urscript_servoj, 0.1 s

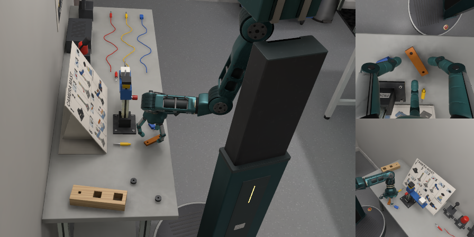R joints -66 3 83 -38 -99 -73, 259 236 37, 0 0 -100, -73 68 0, 68, tips 0 -42 153, 36 21 153, -37 21 153. Torso joints 825. Base. Camera -960 754 1360, 66 -33 -68, -35 -93 12
servoj([-1.1504, 0.0546, 1.4472, -0.6644, -1.7278, -1.2721])
rq_move(138)
set_thumb([0.000, -0.042, 0.153])
set_index([0.036, 0.021, 0.153])
set_middle([-0.037, 0.021, 0.153])
set_torso([0.825])
set_base([0.000, 0.000, 0.0000])

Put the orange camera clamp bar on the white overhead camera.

servoj([-1.1502, 0.0667, 1.3652, -0.6585, -1.6716, -1.2286])
rq_move(154)
set_thumb([0.000, -0.037, 0.153])
set_index([0.031, 0.018, 0.153])
set_middle([-0.032, 0.018, 0.153])
set_base([0.000, 0.000, 0.0001])
